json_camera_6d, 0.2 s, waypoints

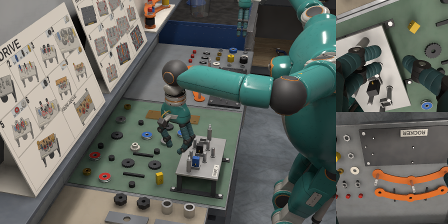R 312 -354 1880, 0 86 52, -22 50 -84, 126, tips 0 -75 146, 12 74 147, -12 74 147. L 23 97 1327, 1 86 51, -82 -28 49, 25, tips 0 22 146, 12 -21 147, -12 -20 147. Base. Camera 919, 0 -86 -52
{"right": {"position": [0.312, -0.354, 1.880], "rotation": [0.975, 0.117, -0.187, -0.221, 0.504, -0.835], "gripper": 0.126, "thumb": [0.000, -0.075, 0.146], "index": [0.012, 0.074, 0.147], "middle": [-0.012, 0.074, 0.147]}, "left": {"position": [0.023, 0.097, 1.327], "rotation": [-0.568, 0.426, -0.704, -0.823, -0.281, 0.493], "gripper": 0.025, "thumb": [0.000, 0.022, 0.146], "index": [0.012, -0.021, 0.147], "middle": [-0.012, -0.020, 0.147]}, "base": [0.000, 0.000, 0.000]}

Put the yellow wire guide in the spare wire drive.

{"right": {"position": [0.312, -0.354, 1.880], "rotation": [0.975, 0.117, -0.187, -0.221, 0.503, -0.835], "gripper": 0.126, "thumb": [0.000, -0.075, 0.146], "index": [0.012, 0.074, 0.147], "middle": [-0.012, 0.074, 0.147]}, "left": {"position": [-0.007, 0.126, 1.350], "rotation": [-0.782, 0.324, -0.532, -0.623, -0.402, 0.671], "gripper": 0.025, "thumb": [0.000, 0.022, 0.146], "index": [0.012, -0.020, 0.147], "middle": [-0.012, -0.020, 0.147]}, "base": [0.000, 0.000, 0.000]}
